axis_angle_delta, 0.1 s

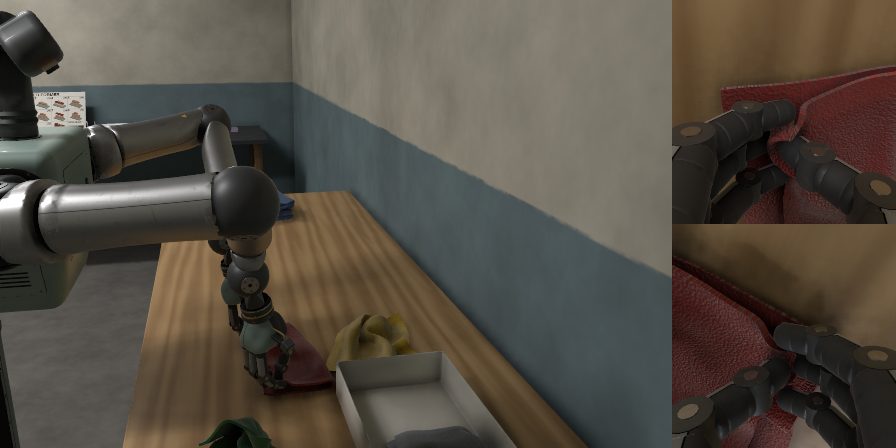R 466 -38 30, 20 12 -97, -83 -51 -23, 1, tips 0 -5 143, 23 4 144, 0 13 148, -23 1 144. L 440 167 31, 24 0 -97, 97 1 24, 2, tips 0 6 143, 23 -3 144, 0 -14 148, -23 -2 144. Base. Camera 377 -1132 674, 18 94 -29, 98 -19 0

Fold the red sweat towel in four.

right position: -0.1 -0.1 0.0; gripper: 0.0; thumb: 0.0 0.5 -0.2; index: 0.0 0.1 0.0; middle: 0.0 -0.9 -0.3; ring: 0.0 0.3 0.1
left position: -0.1 0.1 0.0; gripper: 0.0; thumb: 0.0 -0.5 -0.3; index: 0.0 -0.1 0.0; middle: 0.0 1.0 -0.4; ring: 0.0 -0.2 0.0
